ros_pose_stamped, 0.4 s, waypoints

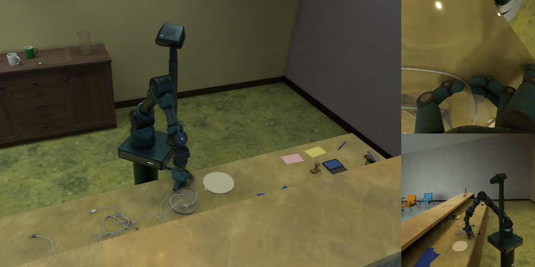R 317 395 1, 0 0 -100, -100 3 0, 14, tips 0 -17 128, 35 102 129, 12 14 130, -12 15 130, -35 103 129. Camera 1655 962 1399, -77 -27 -57, -36 93 5
pose: {position: {x: 0.3168, y: 0.3946, z: 0.0007}, orientation: {x: -0.695, y: 0.719, z: -0.001, w: 0.001}}
gripper: {position: 0.0135}
thumb: {thumb_x: 0.0000, thumb_y: -0.0172, thumb_z: 0.1280}
index: {index_x: 0.0345, index_y: 0.1025, index_z: 0.1289}
middle: {middle_x: 0.0115, middle_y: 0.0144, middle_z: 0.1301}
ring: {ring_x: -0.0115, ring_y: 0.0148, ring_z: 0.1301}
little: {little_x: -0.0345, little_y: 0.1026, little_z: 0.1290}

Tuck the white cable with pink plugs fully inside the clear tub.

pose: {position: {x: 0.3167, y: 0.3946, z: -0.0003}, orientation: {x: -0.696, y: 0.718, z: -0.001, w: 0.000}}
gripper: {position: 0.0024}
thumb: {thumb_x: 0.0000, thumb_y: -0.0122, thumb_z: 0.1283}
index: {index_x: 0.0345, index_y: 0.1025, index_z: 0.1286}
middle: {middle_x: 0.0115, middle_y: 0.0072, middle_z: 0.1303}
ring: {ring_x: -0.0115, ring_y: 0.0077, ring_z: 0.1303}
little: {little_x: -0.0345, little_y: 0.1026, little_z: 0.1289}
